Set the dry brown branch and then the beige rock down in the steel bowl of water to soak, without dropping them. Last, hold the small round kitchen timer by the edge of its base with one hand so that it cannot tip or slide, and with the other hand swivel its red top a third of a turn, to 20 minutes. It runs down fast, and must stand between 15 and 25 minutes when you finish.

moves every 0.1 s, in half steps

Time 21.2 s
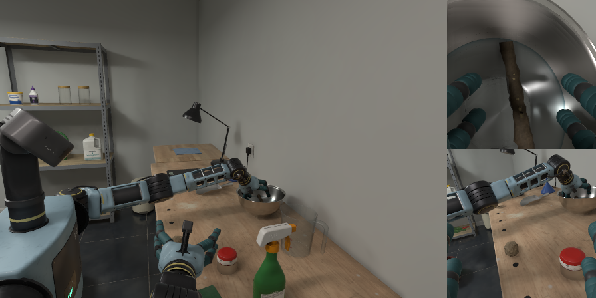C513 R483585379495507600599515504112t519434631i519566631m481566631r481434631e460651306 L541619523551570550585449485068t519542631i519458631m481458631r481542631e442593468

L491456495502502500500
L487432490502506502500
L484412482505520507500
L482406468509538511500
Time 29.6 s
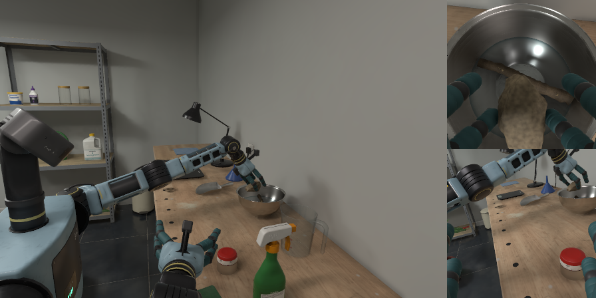C513 R483585379495507600599515504112t519434631i519566631m481566631r481434631e460651306 L536602515552581528544503410068t519542631i519458631m481472631r481529631e441581468

hold
hold
L498512498502496500500
L500530500502492500500
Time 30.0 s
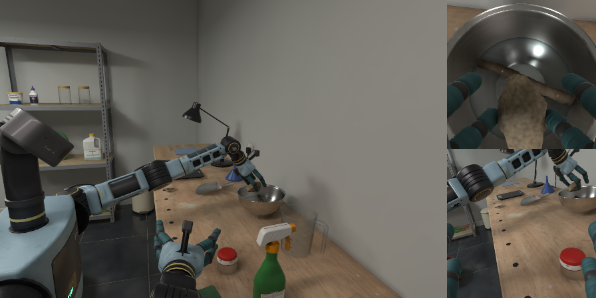C513 R483585379495507600599515504112t519434631i519566631m481566631r481434631e460651306 L536603515552580529545504411068t519542631i519458631m481472631r481529631e441581468

L502558500504484500500
L506580503506480501500
L505588505504480500500
L505582507504484500500
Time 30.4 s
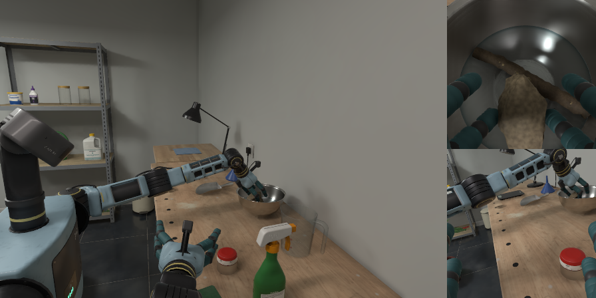C513 R483585379495507600599515504112t519434631i519566631m481566631r481434631e460651306 L537616516548580536554506416068t519542631i519458631m481472631r481529631e441588470

L502560504
L500536502
L498516500
hold
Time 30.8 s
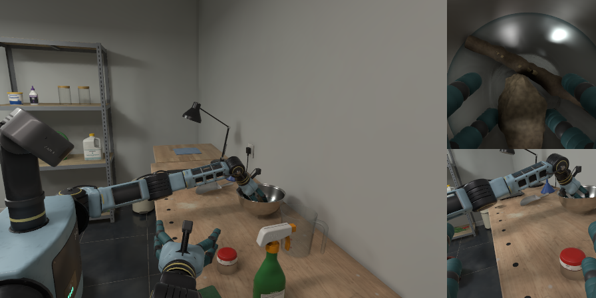C513 R483585379495507600599515504112t519434631i519566631m481566631r481434631e460651306 L538623517547580539556507418068t519542631i519458631m481472631r481529631e441592469

hold
hold
L496500498
L496504500
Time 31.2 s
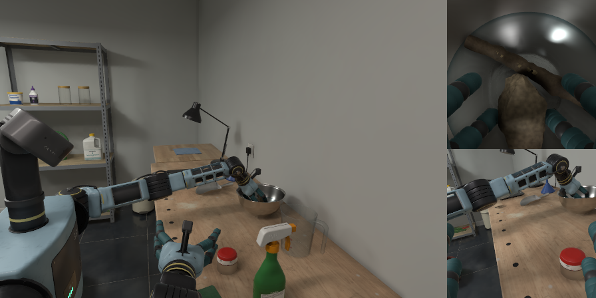C513 R483585379495507600599515504112t519434631i519566631m481566631r481434631e460651306 L538623517547580538556506418068t519542631i519458631m481472631r481529631e441592469

L496508500
L496514502
L496498498500500500500
hold
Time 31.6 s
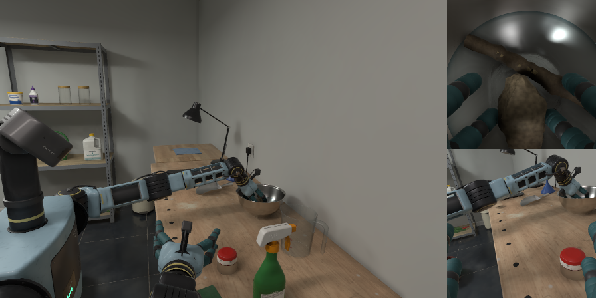C513 R482585379495507600599515504112t519434631i519566631m481566631r481434631e460651306 L538623517548579538556506418068t519542631i519458631m481472631r481529631e441592469

hold
hold
hold
hold
